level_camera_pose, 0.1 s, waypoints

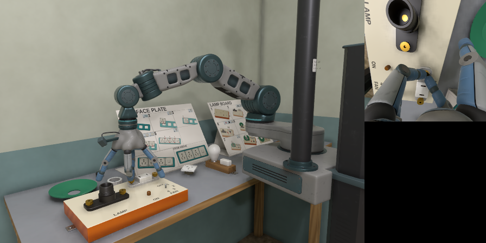R -174 300 788, 0 100 0, -9 0 100, 1, tips 0 -9 154, 101 0 154, 0 11 154, -101 0 154. Base. Camera 374, 0 15 99, 100 2 0
R456575447500600500491500600001t500500500i500500500m500500500r500500500 B500500500

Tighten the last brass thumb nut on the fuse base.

R457576447500600500491500600030t500485504i523500484m500514505r477500484
